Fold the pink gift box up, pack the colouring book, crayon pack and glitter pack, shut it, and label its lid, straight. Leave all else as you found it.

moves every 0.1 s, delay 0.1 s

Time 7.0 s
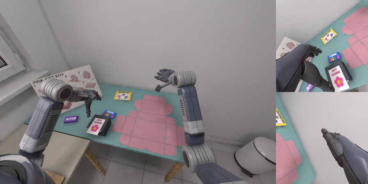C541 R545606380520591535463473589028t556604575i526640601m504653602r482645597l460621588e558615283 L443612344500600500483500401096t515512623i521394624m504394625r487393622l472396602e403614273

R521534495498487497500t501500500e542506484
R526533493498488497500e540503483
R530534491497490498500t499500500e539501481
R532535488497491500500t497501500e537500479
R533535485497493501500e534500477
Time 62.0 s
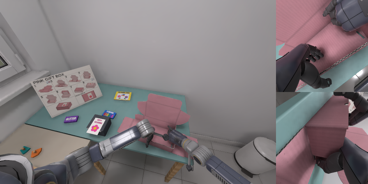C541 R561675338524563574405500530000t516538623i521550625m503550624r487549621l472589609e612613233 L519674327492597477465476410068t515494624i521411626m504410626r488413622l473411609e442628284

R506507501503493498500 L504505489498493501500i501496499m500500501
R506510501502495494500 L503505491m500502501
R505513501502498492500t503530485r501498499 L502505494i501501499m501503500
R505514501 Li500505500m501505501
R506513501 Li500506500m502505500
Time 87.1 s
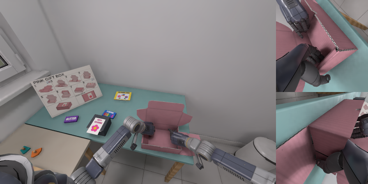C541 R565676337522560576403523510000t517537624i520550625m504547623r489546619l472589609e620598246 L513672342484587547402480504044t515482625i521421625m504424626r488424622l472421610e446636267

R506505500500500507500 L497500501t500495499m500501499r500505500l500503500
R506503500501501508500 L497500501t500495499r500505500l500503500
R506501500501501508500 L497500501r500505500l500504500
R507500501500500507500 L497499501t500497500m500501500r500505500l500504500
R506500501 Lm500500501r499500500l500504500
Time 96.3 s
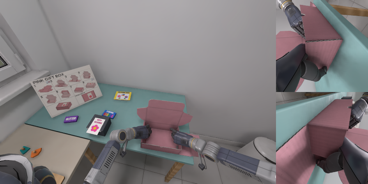C541 R566675337512564576401507510000t518538624i521550626m505549623r488548620l472589609e623588251 L510673343510571570401500515020t517459622i521423625m504426625r488429621l472428609e450639243

hold
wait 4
Lt501475487m500510497r500503500
hold
L499501500
L499506500
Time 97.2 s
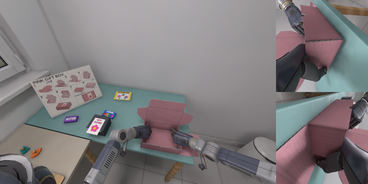C541 R566675337512564576401506510000t518538624i521550626m505549623r488548620l472589609e623588251 L510672343510571570401499515020t517460622i520423625m504426625r487430622l472428609e450639243

L499509500
L499510500
Rm500489494r501493496 L499512500
L499516500
L498517500
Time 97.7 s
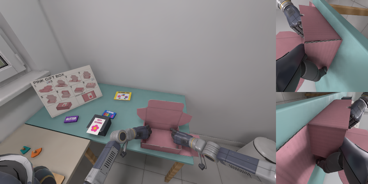C541 R566675337512564576401507510000t518538624i521550625m506549624r488548620l472589609e623588252 L510675344511570570401501515020t517460622i520423625m504426625r487430622l472428609e450639244

Rm498488492 L498517500
hold
hold
Rt506529485m500489493 L501512499500501502500t502482492i501513498m501507498
L502507499498500503500t501495498i500504500m500502500r500501500
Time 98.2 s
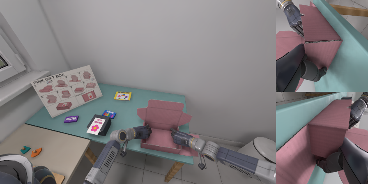C541 R566675338512564576401507510000t517537624i521550625m505549623r489548620l472589609e623588253 L510675344510572569401501514020t516459622i519423625m503426625r487430622l472428609e449639245

L504502498496499504500t500501500i500499500m500499500r500499500l500499500
Rm501490494r501494496 L505499497492498505500
L505498495486498507500
L504498493480498508500m500501500
Rt506529486m503492496r500496498 L503500493476497509500t501497499e489490550
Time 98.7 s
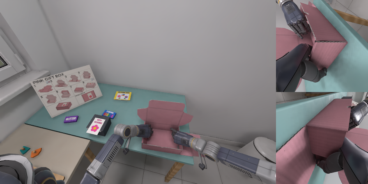C541 R566675337512564576401507510000t518538623i521550625m502548623r489547619l472589609e623588252 L512674341501584555401494512025t515463623i519421625m503425625r487429622l473428609e447638252

L502501493475497509500t500506501i502500500m501500500r500499500l500498500
L500501495484498506500t501501500i502502500m501501500
Rt505529486m499489493r501495497 Lt501495499i502504500m501503500
Lt501497500i501503501m500502500r500501500
Lt500498500
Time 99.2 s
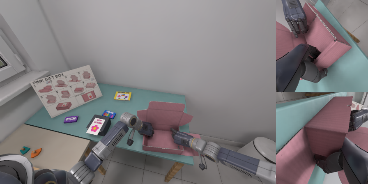C541 R566675337512564576401507510000t518538623i521550626m507549623r489547619l472589609e623588251 L512675338491595530402487511026t515464623i520422625m504424625r487427622l473426609e444634271

Lt500497499i501504500m500503499
Lt500495498i501505499r501502500
L498503499t501494498m500504499
Lt501493498i500506500
L497502499t501492498i500506500
Lt501491497i500507499
Rm499488493r500496498 L497503499t501490497i500508499m501505499l500501500
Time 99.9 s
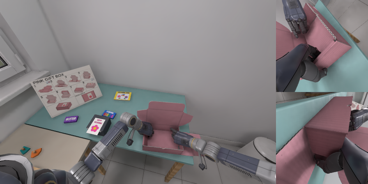C541 R566675337512564576401507510000t518538623i521550626m507549623r489547619l472589609e623588251 L512675338491595529401487511025t515463623i520422625m503425625r488428622l473426609e444634271

Lt501490496i500509499r500502499
L497502499t501489496m501506499
Rm501491494r501495497 Lt501488496i501510499r500503499
Lt501487495
L498502500500500501500t502486495i500511499m500507499
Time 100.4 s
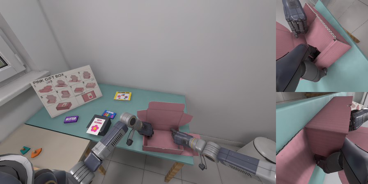C541 R566675337512564576401507510000t518538623i521550626m504549623r488547619l472589609e623588251 L512675338491595529401487511024t516462623i520423625m504425625r488428621l473427609e444635270

Lt502485494i500512498
Rm500489494 Lt502484494
Lt502482493i500513498m500507498
L498502499
Rm498487492r500496498 Lt502481492i500513498m500507498r500503500l500501500
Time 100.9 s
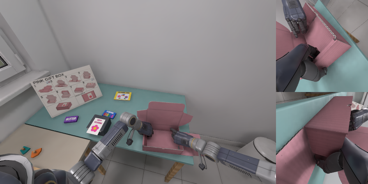C541 R566675337512564576401507510000t518538623i521550626m507549623r489547619l472589609e623588251 L511675338491595529402487512020t516461622i520425625m504427625r488429621l473427609e444634271

hold
Lt502480491i500514497m501508498r500503500
Rm499488493r501494497 Lt502479490i500514497r500504499l500501500
Lt503478490i500514497m500508498r500504499
hold
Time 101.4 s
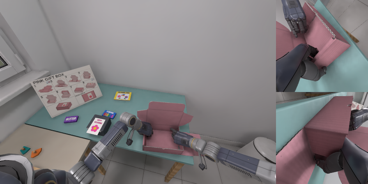C541 R567675337512564576401507510000t518538623i521550626m506548623r488547619l472589609e623588251 L511675338490595529402487511014t516458621i520428625m504429624r488432621l473428609e444634271

Lt503479490i500514497m500507498r500504499l500501500
Lt503480490i500514496m500508498r500504499l500502500
Lt503481490i500513496m500508498l500503500
Lt503480490i500514496
Lt503479489i500515496
Lt503478487i500516495m501509497l500501500
Lt503477487r501503499l500501500
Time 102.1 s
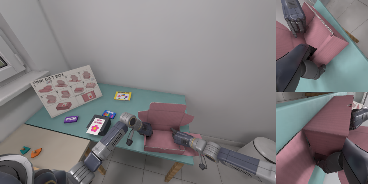C541 R567675337512564576401507510000t519538623i521550626m506548623r488545618l472589609e623588251 L511675338491595529402487512004t516452620i521433624m504433624r487434621l473431609e444635270

Lt503476486i499517494r501504499
Lt503475486i499518494m500510497
L498500502503501499500
R499500501500501501500 L496500505508502497500t503477487i499516495m500509497l500501500
R498500501500502501500 L494499508511502496500t503478488
R497500502501503500500 L493499509512502495500t503479489
R497500502t503529486m500489492 L493498510513502495500i500516495
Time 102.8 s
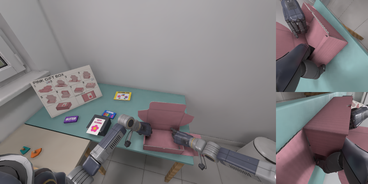C541 R566675337513564576401506511000t519538623i521550626m506548623r488545618l472589609e622589251 L510675340495592538401489513004t515452621i520433624m504433625r488434621l473432609e443636266

R498501501500502500500 L493498509513502495500
R499501501500502500500 L493499509512502495500m500510496l500501500
R499500502501502500500i498480490m501492495r501497498 L493499510513502495500
R500500501501502500500 L494500508514502495500
Rm502493496 L495502505515503493500
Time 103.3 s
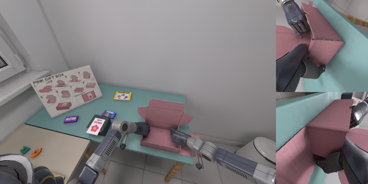C541 R565675338515564576401506515000t518538623i521550626m503548623r488546619l472589609e621594248 L508674345506582557402495517004t515452621i521434624m504433625r488433621l473433609e444638256

Rr500497499 L496505503514502493500
L496508502509501496500t501478489i499513496l500501500
Rm501490494 L496513501t501475486m500507498r500503499
Ri498481491m501489493r501495497 L496516502
L496517501
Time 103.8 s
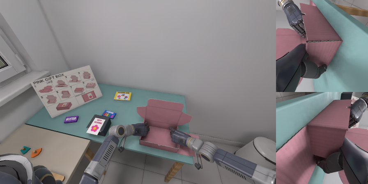C541 R564675339516563576401506516000t518538623i521550625m505549623r488547619l472589609e621595248 L508675348512573567402500517004t519454622i521435624m504434625r488433621l473433609e446639251

L496517501
Ri497480490m502491494 L496517500504501495500
hold
Rm502492495r501496498
L496517500
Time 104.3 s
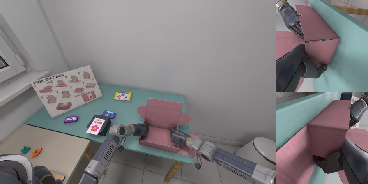C541 R564675339516564575401506516000t518538623i521550625m502548623r488547619l472589609e620595249 L507675348510571570403493521004t520453622i521434624m504434625r488434621l473434609e446639252

hold
R499500501500500500500
hold
hold
R501501502
L499517499
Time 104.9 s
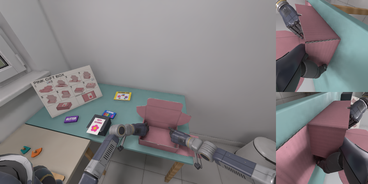C541 R563675339516564575401506515000t518538623i521550626m502548623r489547619l472589609e621595249 L507675349510571569402494521004t520453622i520434624m504434625r488434621l473434609e446638252

Rr500497498
Rt501515495i498489496m502496498r500499499 L499516500503500495500
Rt500499500i500499500m500499500r501500500 L500515501503501497500
Rt500498500i500501500m499501500r500501500l500501500 L502514502504502499500
Rt500498499i501506501m499503499r500503500l500503499 L503512503505503501500
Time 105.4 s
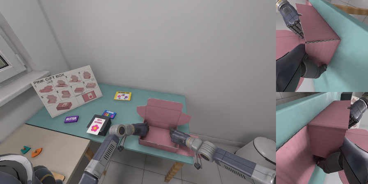C541 R564675339516564575401506516000t518536624i520550626m503549623r489548619l472589609e621595249 L507675349510572569402494520004t519453622i520434624m504434625r488434621l473434609e446638253

R501496499t500498499i501507501m499504499r500504500l500504499 L503511503506504502500
R501488494501500500500t499493500i500512500m499509500r500511502l500507497
R502483490500501501500t498484501i500517499m500517502r499515502l500511495
R504482489497502504500t498488501r499518502l500508496
R507484490492504508500t498494501m502512502l500504498
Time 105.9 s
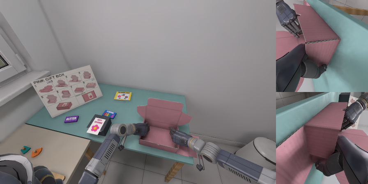C541 R565671336516564575402506516019t517527624i521563626m501560623r488559621l472595607e623593244 L508675349509572569403492522004t519453622i520434624m503434625r488435620l473434609e446638253

R512486492488507513500m501506501l500501499
R515488492485509516500m502504501r500504500l500501500
R518489493484510517500l499500500
R519489494483511517500l500498501e493447528
R519488494483511517500l500496502e492460518
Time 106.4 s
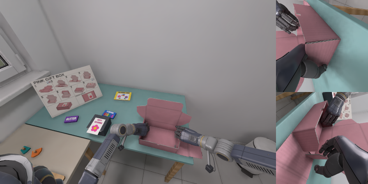C541 R571664330507582557405487530036t515521625i521572625m504572625r488573621l472597606e626567255 L508675349509572569403492522004t519453622i520434624m503434625r488435620l473434609e446638253

R518489492483510517500l501495502e496474505
R519490492484510517500l500495502e501486494
R520491492483511517500l500494502e503493490
R519491492482511518500l500495501e503495490
R514492494486509514500l500494500e502497493
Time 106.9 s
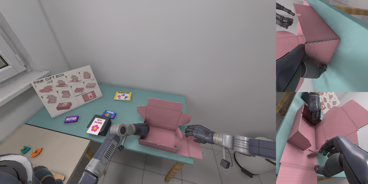C541 R581658324487595530420472554036t515521625i521572625m504573625r488573621l472590609e625554257 L508675349510572569403492522004t519453622i520434624m503434625r488435620l473434609e446638253

R506496498l500494500e501499497
Rl499497500e500500500
R499501501l500495500
Rl500493500
hold
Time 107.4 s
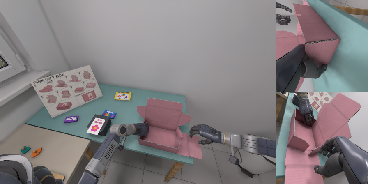C541 R585656322478595520428470563036t515521625i521572625m504573625r488573621l472582609e625553255 L508675349510572569403492522004t519453622i520434624m503434625r488435620l473434609e446638253

Rl500496500
R499501502
R499501503
hold
hold
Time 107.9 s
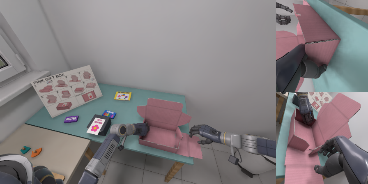C541 R585656322478595520428470563036t515521625i521572625m504573625r488573621l472575609e625553255 L508675349510572569403492522004t519453622i520434624m503434625r488435620l473434609e446638253

hold
Rt504502500i500505500
Rt529516497i501523499m500512502r500505501l500501500
Rt548536485i503546491m500532503r498522501l498509499
Rt546554468i504554481m500564488r497543496l494521495
Rt519561457i503541478m500563477r496555483l490536486
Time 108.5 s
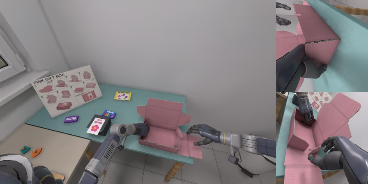C541 R585656322478595520428470563042t555545618i523607621m504596629r487588623l471581609e625553256 L508675349510572569403492522004t519453622i520434624m503434625r488435620l473434609e446638253

Rt493549463i502522484m500544474r497542481l492534482
Rt486527480i501510492
Rt493507495i501502498m500505496
Rt496497506i501493507m500481515r501492506l499500499
Rt492489513i502482514m501422521r503446517l502478512
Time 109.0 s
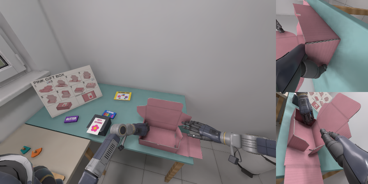C541 R585656322478595520428470563030t560601576i526639602m504652603r483638604l462619590e625553256 L508675349510572569403492522004t519453622i520434624m503434625r488435620l473434609e446638253

Rt484483516i502478515m501393483r506406490l511435507
Rt477482512i502484510m501418444r506416450l516423475
Rt482490504i501490505m501466446r503457443l511448454
Rt491496501i500492504m500495475l507484459
Rt498497501m500500493
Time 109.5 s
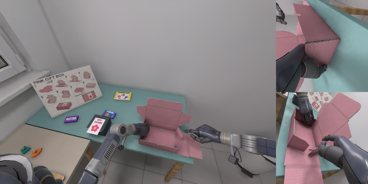C541 R585656322478595520428470563000t534581594i529614619m506540570r490537567l477536565e625553256 L508675349510572569403492522004t519453622i520434624m503434625r488435620l473434609e446638253

Rt500497502m500501495r500501494l501501494
Rt500497501i500499500e503506494
Rr500500498e507513484
Rr500500499e508516479
Re507519479
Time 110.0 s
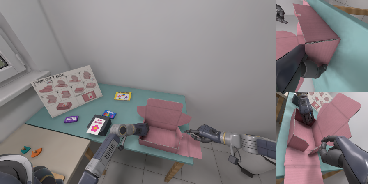C541 R585656322478595520428470563000t533578595i529609621m505540564r490537559l478538555e627556252 L508675349510572569403492522004t519453622i520434624m503434625r488435620l473434609e446638253

Re506520479
Re504521480 Le501500495
Re503523480
Re502521480
Re500523484
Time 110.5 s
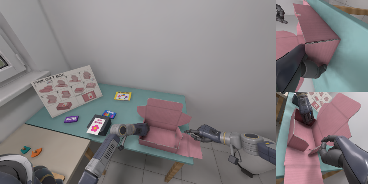C541 R585656322478595520428470563000t533578595i529610621m505540564r490537559l478538554e630567241 L508675349510572569403492522004t519453622i520434624m503434625r488435620l473434609e446638253

Re499523482
Re497527483
Re495529483
Re493530484
Re491531485
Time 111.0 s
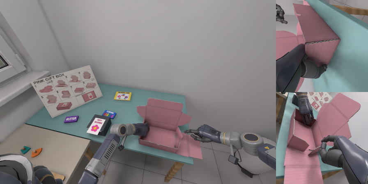C541 R585656322478595520428470563000t533578595i529610621m505540564r490537559l478538554e629580231 L508675349510572569403492522004t519453622i520434624m503434625r488435620l473434609e446638254

Re489532486
Re487532488
Re483535490
Re480536491
Re477536494
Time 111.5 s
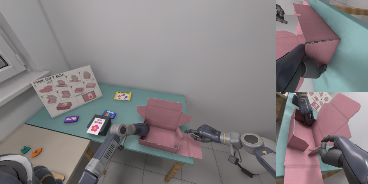C541 R585656322478595520428470563000t533578595i529610621m505540564r490537559l478538554e622598224 L508675349510572569403492522004t519453622i520434624m503434625r488435620l473434609e446638254

Re474536497
Re472535501
Re470533504
R502503502500500501500e470530506
R513514505502503503500e477521506
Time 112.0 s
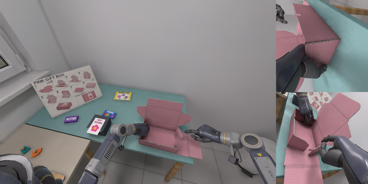C541 R585656322477595520429470563000t533578595i529610621m505540564r490537559l478538554e607617223 L508675349510572569403492522004t519453622i520434624m503434625r488435620l473434609e446638254

R522525508504506505500
R515531509504505504500
R502531508502503501500
R489526504503504499500
R480520499505506497500
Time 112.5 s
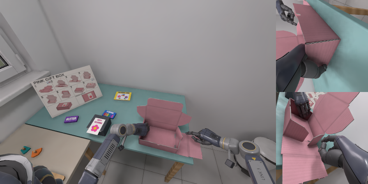C541 R590670326474593527435462566000t533578595i529610621m505540564r490537559l478538554e599625226 L508675349509571569403492522004t519453622i520434624m503434625r488435620l473434609e446638253

R473512494508508496500
R469505493510509496500e432526481
R474501499509508497500e429523494
R481499506507506498500e431516515
R485501507505505499500
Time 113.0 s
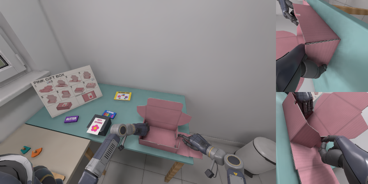C541 R578674325484588544443455569000t533578595i529609621m505540564r490537559l478538554e571636219 L508675349510571569403492522004t519453622i520434624m503434625r488435620l473434609e446638254

R485503505504505500500
R481504509505506501500e445495526
R477505517506507501500i500501500e463493511
R481505525506508500500e486497498
R488504529506507500500e510502488
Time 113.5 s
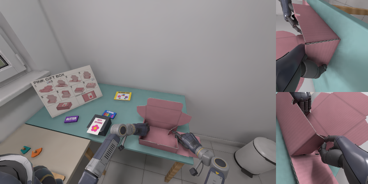C541 R568675331490582556452447570000t533578595i528609622m505540564r490537559l478538554e538637233 L508675349510571569403492522004t519453622i520434624m503434625r488435620l473434609e446638254

R494495512504504500500e504501490
R496484486500500500500e478495497
R495475473498499500500
R495470473498499500500t499500500 L502511501
R501472477494496500500
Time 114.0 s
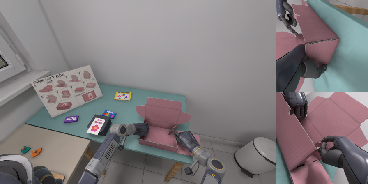C541 R565667329492581559454445570000t533578595i529610621m505540564r490537559l478538554e532635230 L508675349509571569403492522004t519453622i520434624m503435624r488436620l473434609e446638253

R510477480489493500500
R520483484485490500500
R526489486481487500500
R530495486480485499500
R532500485484485500500
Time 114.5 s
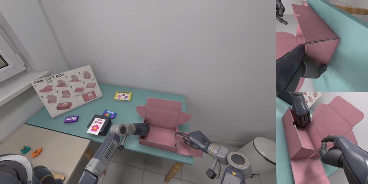C541 R573657318485593535441463572000t532578595i529610621m505540564r490537559l478538554e548638227 L508675349509571569403492522004t519453622i520434624m503435624r488436620l473434609e446638254

R533508482493485501500
R532517479504486503500
R522525484507490503500
R507530494504495502500
R494526504498498500500
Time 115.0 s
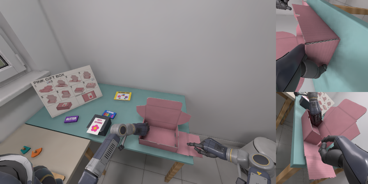C541 R587665308475593527427464558000t532578595i529610621m505540564r490537559l478538554e573636225 L508675349509571569403492522004t519453622i520435624m503435624r488436620l473434609e446638254

R485517512492501499500
R479506515486503498500
R473496515481505497500
R470490510479507496500
R468488502479509495500
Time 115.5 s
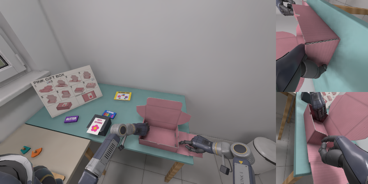C541 R577670313479598506429481567000t532578595i529610621m505540564r490537559l478538554e575636228 L508675349509571569403492522004t519453622i520435624m503435624r488436620l473434609e446638254

R469489494480510495500
R471490488481512495500
R475490483483512495500i501500500
R478491478485512496500
R489486489491508498500
